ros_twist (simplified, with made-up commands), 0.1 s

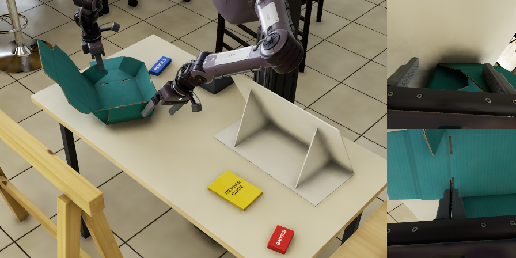R 544 -88 77, -13 1 -99, -1 100 1, 2. L 407 211 61, 51 -27 -82, 84 36 40, 110. Base. Camera 748 1657 1240, -23 -73 -65, -95 30 0

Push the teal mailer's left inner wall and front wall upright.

right_twist: {linear: {x: 0.000, y: 0.000, z: 0.000}, angular: {x: 0.00, y: 0.00, z: 0.00}}
right_gripper: {position: 0.000}
left_twist: {linear: {x: -0.004, y: -0.087, z: 0.058}, angular: {x: 0.30, y: 0.08, z: 0.11}}
left_gripper: {position: 0.110}
cmd_vel: {linear: {x: 0.000, y: 0.000}, angular: {z: 0.00}}
